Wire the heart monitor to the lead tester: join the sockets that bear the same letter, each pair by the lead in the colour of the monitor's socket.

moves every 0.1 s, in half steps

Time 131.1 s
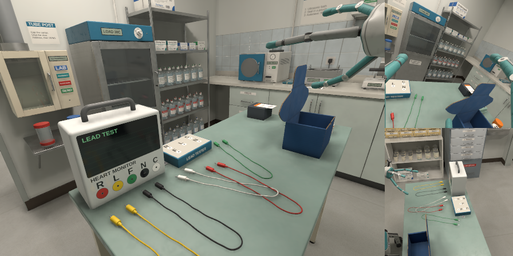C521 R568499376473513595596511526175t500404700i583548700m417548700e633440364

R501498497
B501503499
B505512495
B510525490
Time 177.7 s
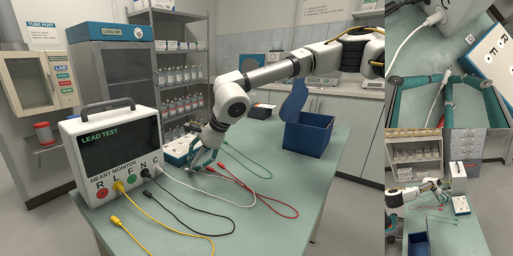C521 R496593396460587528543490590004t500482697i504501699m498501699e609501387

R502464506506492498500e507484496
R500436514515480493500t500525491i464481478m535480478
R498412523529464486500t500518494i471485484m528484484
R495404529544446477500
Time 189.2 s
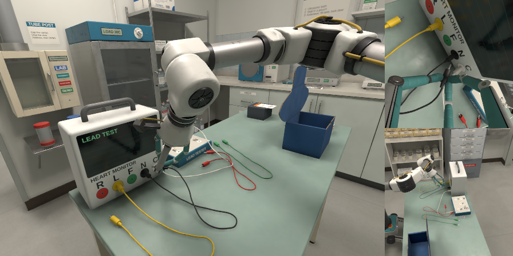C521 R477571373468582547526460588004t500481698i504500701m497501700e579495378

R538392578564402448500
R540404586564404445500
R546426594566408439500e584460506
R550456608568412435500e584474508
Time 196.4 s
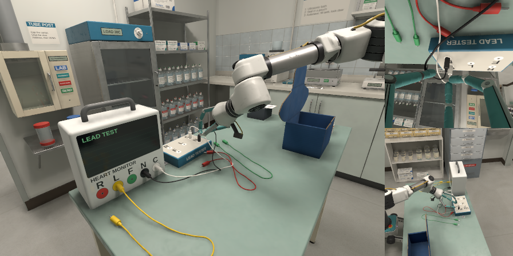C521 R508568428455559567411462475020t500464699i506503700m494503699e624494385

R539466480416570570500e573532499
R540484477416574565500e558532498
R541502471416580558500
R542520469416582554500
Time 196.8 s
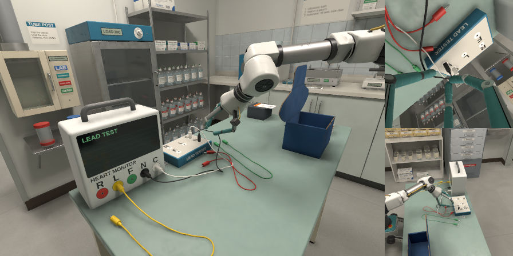C521 R514566425456571554433433533020t500464699i506503700m494503699e634499384

R543532468415586549500
R545538467417588548500
R547538465416588546500e551542494
R547534463420588542500
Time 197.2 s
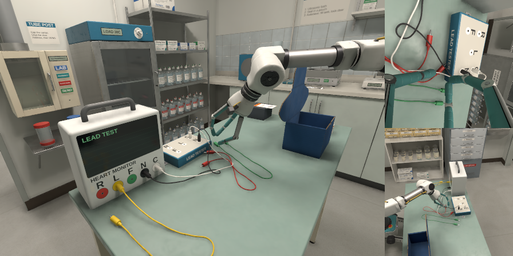C521 R521573419457582539480449584020t500464699i506503700m494503699e641505384

R549526462424584534500
R542516466438570525500
R532508472453552516500
R520502483472532508500
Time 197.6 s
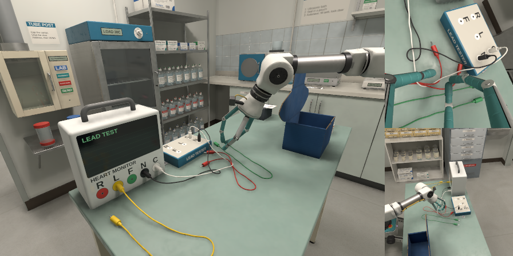C521 R528577413457586525524484596020t500464699i506503700m494503699e649510383

hold
hold
hold
hold
hold
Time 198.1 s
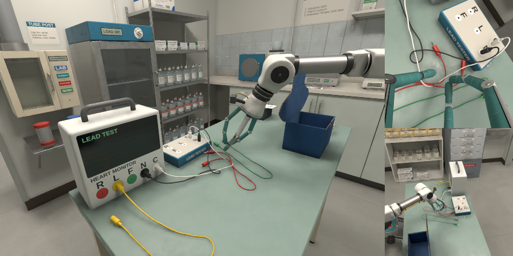C521 R530577412457587523531490595020t500464699i506503700m494503699e649511383

hold
R500498496
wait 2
R498498497
hold
Re487396480
Re489392479
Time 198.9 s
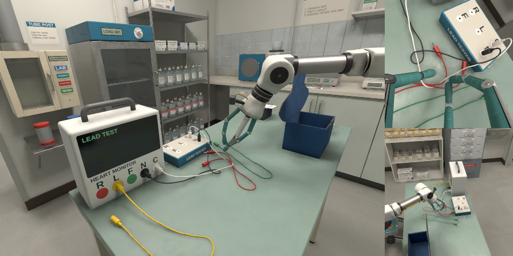C521 R529578411457588522530491595020t500464699i506503700m494503699e649510383

hold
hold
hold
hold
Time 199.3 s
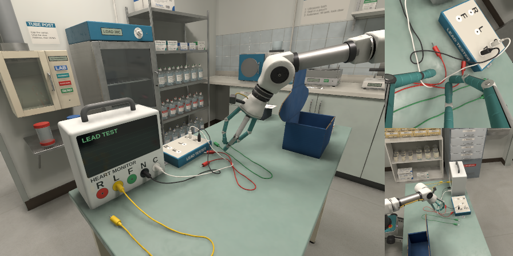C521 R529577412457587523531490595020t500464699i506504700m494503699e647497380

hold
hold
R481498493500480500500
R459500491500460500500e481540519
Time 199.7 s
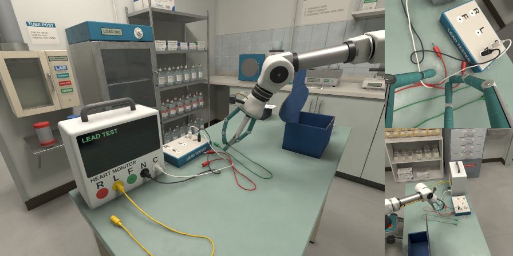C521 R528577411456587521526490596020t500464699i506503700m494503699e647497380

R433502488500436500500e460558530
R418504486500420500500e441566538
R407504484499410503500e417554537
R404504483499408503500e402542532
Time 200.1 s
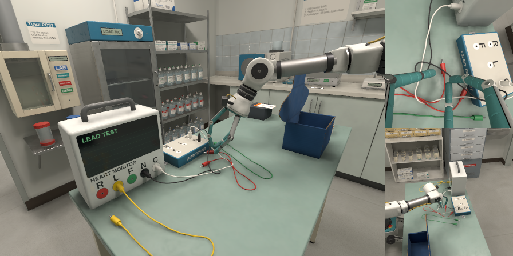C521 R515578408452588500484491598020t500464699i506504700m494503699e638505385

R415516483499420503500e398534527
R432530486501436502500e415534519
R460552490502460503500e446536513
R482568495e470538509
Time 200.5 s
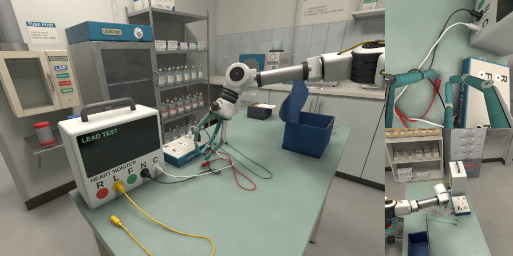C521 R505584405454587484452491587020t500464699i506504700m494503699e624509389

R504566502501494502500
R517550513
R525530517
R528516518
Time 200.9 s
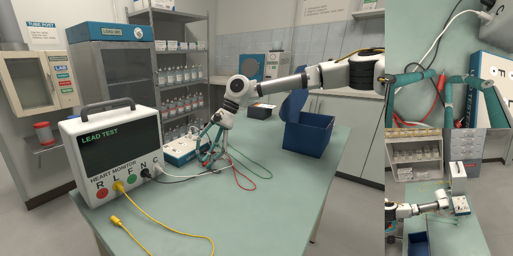C521 R507592407454587483451491587020t500464699i506504700m494503699e624514389

R522508512
hold
hold
Rt500500501
Rt500499501
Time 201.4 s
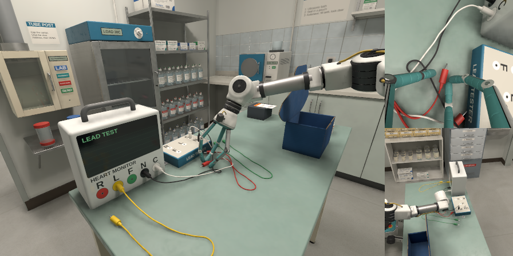C521 R509593408454587483451491587020t500465700i506504700m494503699e626515389

hold
R501502497502496499500t500505500i495497500m504498500
R499502498502490499500
R497502499502484499500t500506500i494497499m504498500
R494502499501482502500t500505500i494497499m506498500
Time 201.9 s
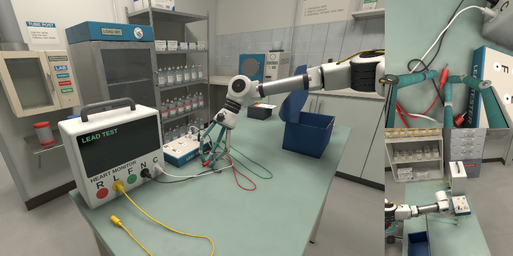C521 R509593408455587481448491585015t500469700i504502701m494502700e625515389

R496502498501484502500t500505500m507498499
Rt500505500
Rt500505500
R500500496502498499500t500505500
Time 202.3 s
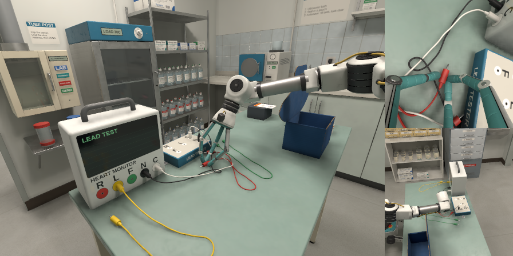C521 R509593408455587478442491581010t500475700i505500702m496501701e623516390

Rt500505500
Rt500501500i493498497m505499498
Rt500513496i478490490m520490491
Rt500525491i464482480m534482481
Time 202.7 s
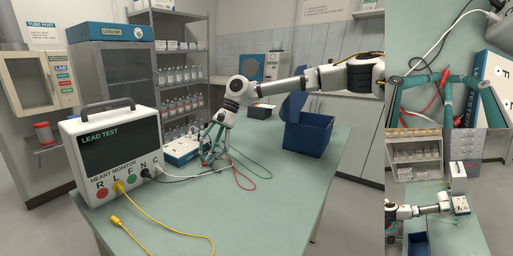C521 R509593408456587479442491581007t500478699i505500701m496501701e623516390

Rt500533486i455476470m543476471
Rt500531487
Rt500530488
Rt500526491i459478474m539478475
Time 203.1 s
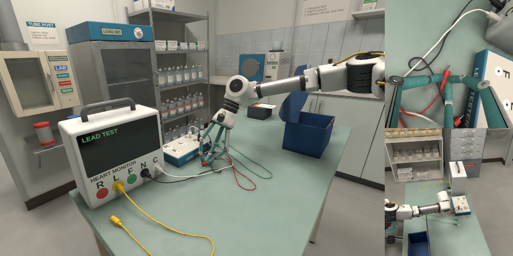C521 R508593408456587479442490581004t500482697i504500701m497501700e623516390

R498496497t500519494i466482481m532482482
R486482485501508497500
R472462471500516496500
R452442450498528494500e472456497
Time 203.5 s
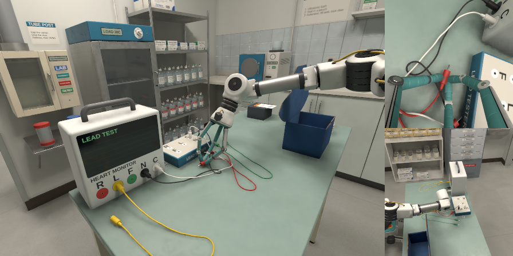C521 R506590406456588481446491584004t500481697i504500701m497501701e622514389

R441432433497540492500e467440493
R427430411497558492500e456422487
R417434392497574492500
R408436374497586492500
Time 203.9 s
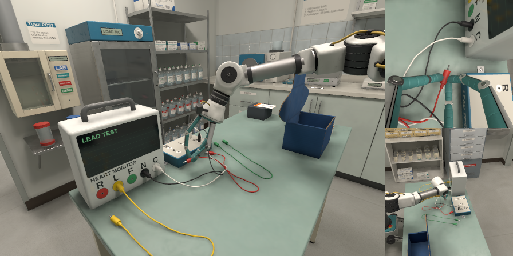C521 R494580394456590494474494596004t500481697i504500701m497501701e616503388

R404440367497594492500t500523492i462480477m536480478
R398450366497596495500t500526490i459478474m539478475e358392441
R395462368497594499500t500529489i455476471m543476472e347416434
R390478368498590504500
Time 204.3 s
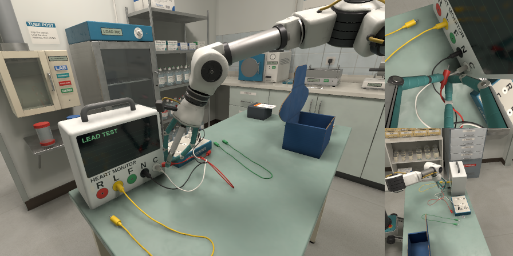C521 R478573374461591515525495597004t500482697i504500701m498501700e595484379

R387492371500584507500t500522493i463481478m534480479
R382502371500580512500t500519494i466482481m532482482
R383512375501576513500
R392518393503568512500e343492372
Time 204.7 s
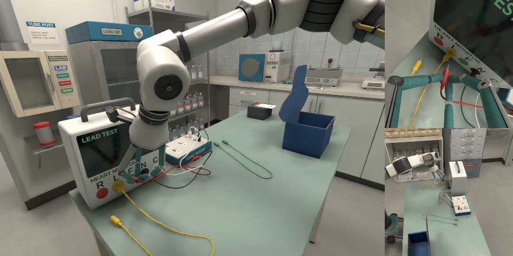C521 R460573356466589531564497577004t500481697i504500701m497501701e567476362

R406526415502556511500
R428538454503538508500
R444548486502522506500
R461552513
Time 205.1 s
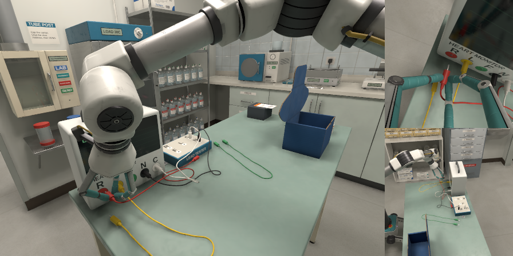C521 R448580349471587539579499561004t500481697i504500701m497501701e548479347

R469548522e472554508
R482532516e481544512
R491516508
hold
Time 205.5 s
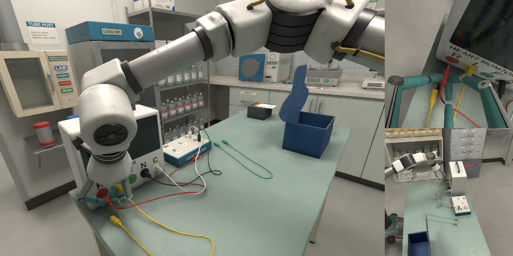C521 R445585351470587539579500561004t500481697i504500701m497501701e545485348

hold
R501498497
hold
hold
hold
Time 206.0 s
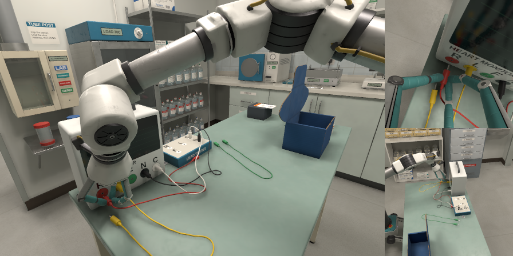C521 R445585351470587539579500561004t500481697i504500701m497501701e545485348

hold
R501498497500502500500
hold
hold
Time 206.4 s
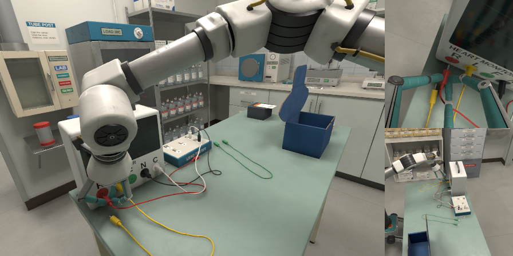C521 R445585351470587539580500560004t500481697i504500701m497501701e545485348

hold
R500498500500504500500
R497496502500508500500
R493496507500508500500
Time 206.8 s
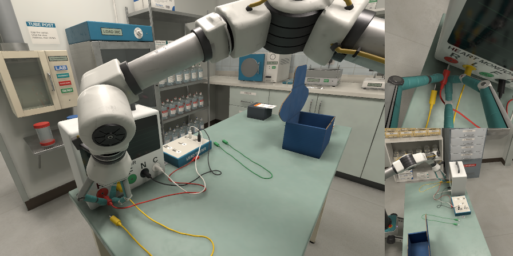C521 R445585352471587540581500558004t500481697i504500701m497501701e544486347

R488496510
R485498514
R485498514
R489498509
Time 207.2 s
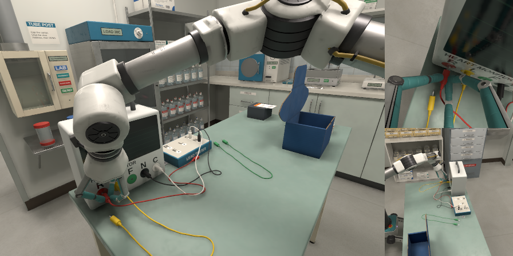C521 R443585354472587540582500557004t500481697i504500701m497501701e543487347

hold
Rt500521493i464481479m534481480
Rt500525491i460479475m538479476
Rt500528489i457477472m541477473
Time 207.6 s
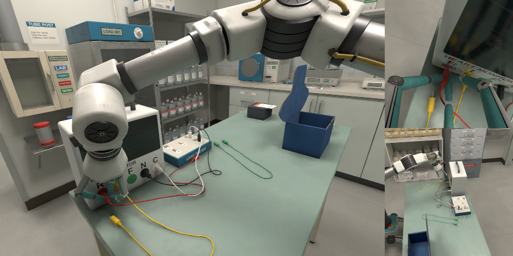C521 R442585354472587540582500557004t500482697i504500701m497501701e543488347

Rt500529489i455476471m543476472
R496498505
R491498513
R486496516
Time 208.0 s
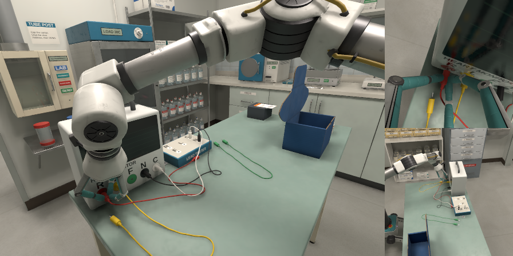C521 R442585355472587540582500557003t500482697i504500701m497502701e543488347

R486496519
R487496517
hold
R497498507
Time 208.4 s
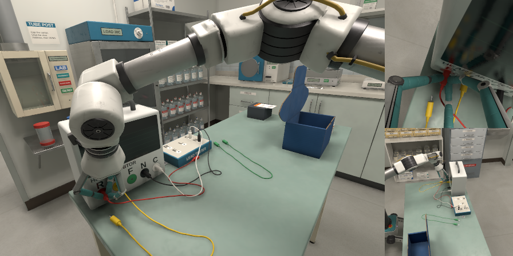C521 R440585356472587540582500558003t500482697i503500701m496501701e542490347

R502500499
R505500497
R504500495
hold
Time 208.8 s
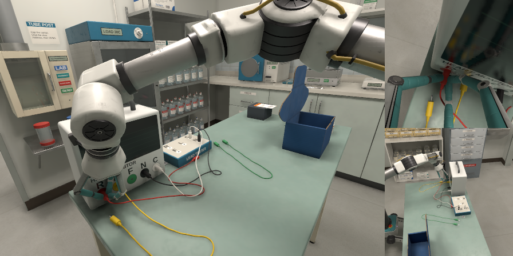C521 R441585356472587540582500557003t500482697i503500701m497501701e543489347

R503498498
R503498498i456476470
hold
Rt500498499i484493491m514492492
Rt500488500i502503498m497502499
Rt500489500
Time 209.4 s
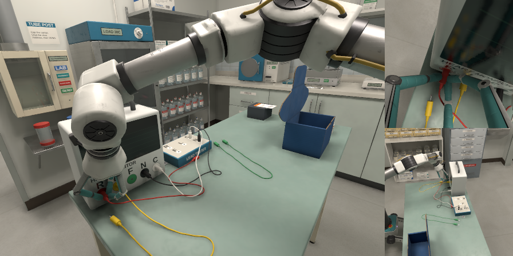C521 R441585356472587540582500557008t500477697i505499700m496500700e543489348

Rt500487500
Rt500491501
Rt500496502
hold
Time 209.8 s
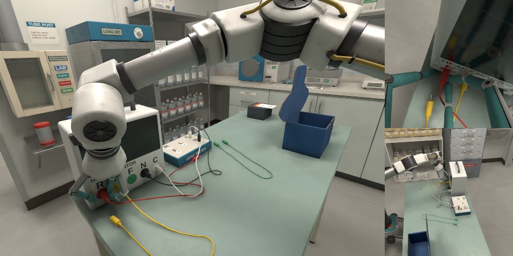C521 R441585356472587540582500557020t500464699i506503699m494503700e543489347

hold
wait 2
R506476494
R516456495500502500500
R540442508502506499500
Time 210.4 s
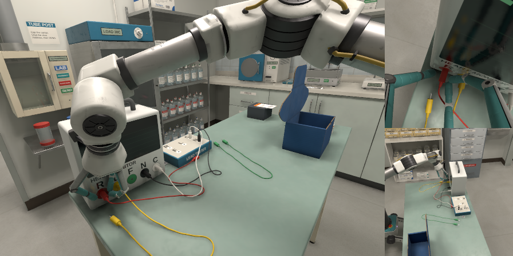C521 R442581356472587541582500557020t500464699i506503699m494503700e544487347

R569446530503510498500
R598460556503514498500
R618472577504520495500e583470563
R631478587504522495500
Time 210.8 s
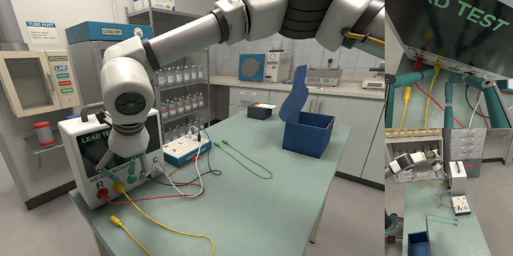C521 R458575365476587544587498550020t500464699i506503699m494503700e554479353

R635484592506522494500
R634492595506522494500e595498570
R632500596507522496500e595510570
R627516599506524494500e594534577
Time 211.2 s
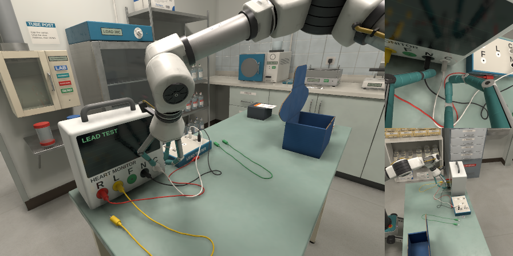C521 R480574381484586549592495539020t500464699i506503699m494503700e570477365

R622526602507524496500e585536567
R614532598507522496500e581548564
R606532592507520496500e576548556
R585528574507516496500
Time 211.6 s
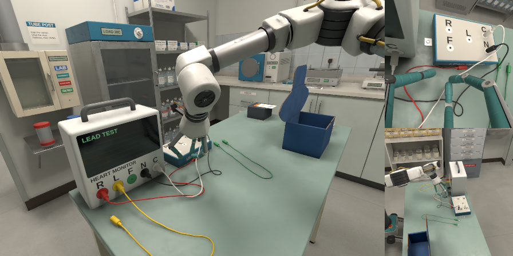C521 R498579398492584553596492528020t500464699i506503699m494503700e584483375

R563522555505512497500
R535510530
hold
hold
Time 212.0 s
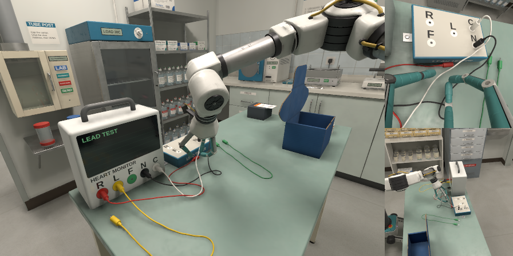C521 R505581404494583555597491524020t500464699i506503699m494503700e590486379

hold
hold
R468500487510496496500
R441504478517490494500
R418514472523490495500
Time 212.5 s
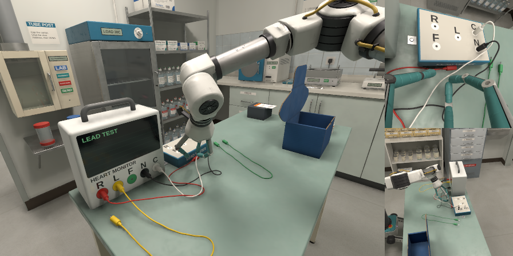C521 R500582402495580559596487526020t500464699i506503699m494503700e585486377

R419524473523492499500
R439534487517496504500
R464544499
R484550505
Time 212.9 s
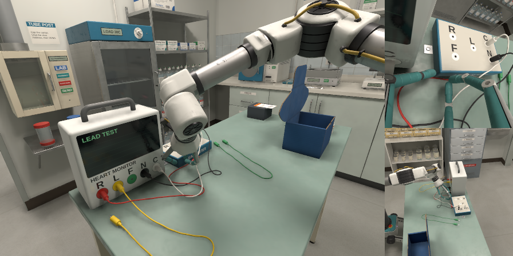C521 R490587401493575566595486527020t500464699i506503699m494503700e572489373

R496546505e491548515
R501532502e499544517
R502516499
hold
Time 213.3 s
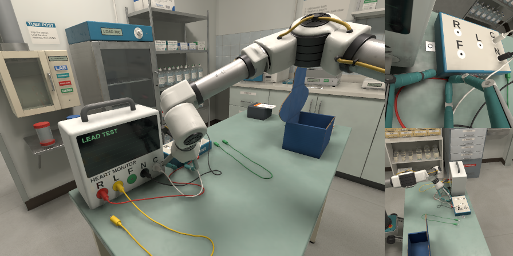C521 R490592402492575566595486527020t500465699i506503699m494503700e571494375

Rt500499501
Rt500499502
Rt500498502
R504502495t500497502
